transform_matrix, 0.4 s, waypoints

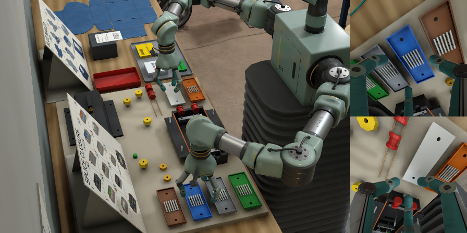R 455 -237 100, -4 12 -99, -100 6 5, 40, tips 0 -28 146, 24 14 147, -24 14 147. L 502 286 78, 0 0 -100, 100 0 0, 90, tips 0 53 147, 46 -26 146, -46 -26 146. Base. Camera 851 1388 1291, -19 -76 -62, -96 26 -2
right matrix: -0.070 -0.997 -0.039 0.455 -0.990 0.064 0.125 -0.237 -0.122 0.047 -0.991 0.100; gripper: 0.040; thumb: 0.000 -0.028 0.146; index: 0.024 0.014 0.147; middle: -0.024 0.014 0.147
left matrix: -0.002 1.000 -0.003 0.502 1.000 0.002 -0.001 0.286 -0.001 -0.003 -1.000 0.078; gripper: 0.090; thumb: 0.000 0.053 0.147; index: 0.046 -0.026 0.146; middle: -0.046 -0.026 0.146
base: 0.000 0.000 0.000

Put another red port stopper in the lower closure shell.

right matrix: -0.823 -0.549 0.146 0.491 -0.537 0.836 0.116 -0.303 -0.186 0.017 -0.982 0.089; gripper: 0.041; index: 0.025 0.015 0.147; middle: -0.025 0.015 0.147
left matrix: -0.002 1.000 -0.004 0.502 1.000 0.002 -0.001 0.285 -0.001 -0.004 -1.000 0.078; middle: -0.046 -0.027 0.146
